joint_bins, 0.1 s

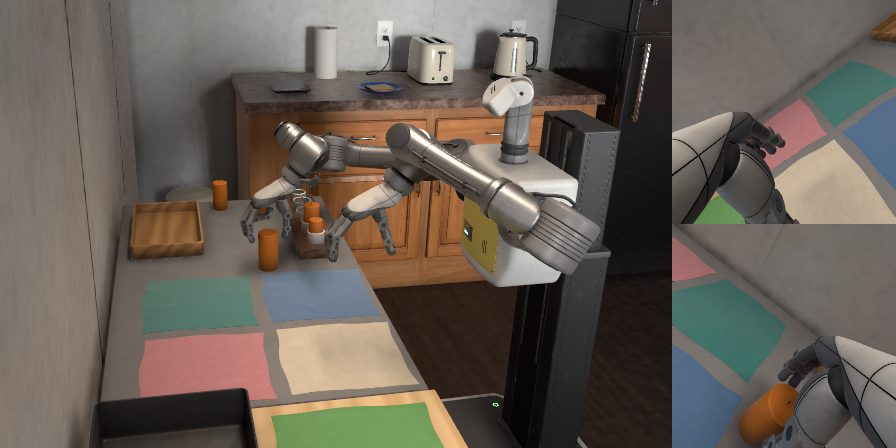R joints 68 53 -41 107 -123 94 -123, 626 -148 93, 1 0 -100, 100 0 1, 68, tips 12 9 134, 26 93 136, 7 93 136, -11 44 71. L joints 91 89 -57 122 -91 83 -124, 493 260 223, 0 0 -100, -100 0 0, 104, tips 9 10 133, 25 -112 135, 7 -113 135, -11 -113 131. Torso joints 534. Base. Camera 862 1626 853, -21 -90 -38, -98 22 3

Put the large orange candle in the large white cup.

128 128 128 128 128 128 128 169 128 128 128 128 128 128 128 128 128 128 128 128 128 128 128 128 128 128 128 255 128 128 128 128 128 128 128 128 128 128 128 128 128 128 128 128
